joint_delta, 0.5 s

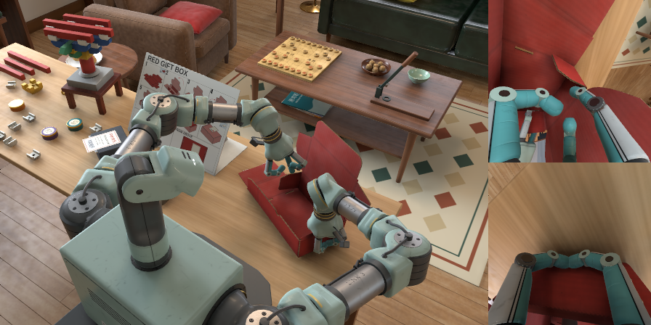R joints 83 22 -99 91 -134 95 99, 542 -91 751, 13 -6 -99, -56 82 -12, 4, tips 0 -7 131, 5 2 132, -15 8 132. L joints 93 28 -102 74 -101 65 61, 659 111 841, 27 -31 -91, 83 56 5, 15, tips 0 8 151, 17 -9 109, -16 -9 109. Torso joints 270. Base. Camera -249 -412 1806, 59 46 -67, 61 -79 0

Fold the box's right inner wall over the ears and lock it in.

R499500500499499499501496t500511492i485493486m517490487 L553537474765364488674495t500493496i499499500m500500500 B500500500
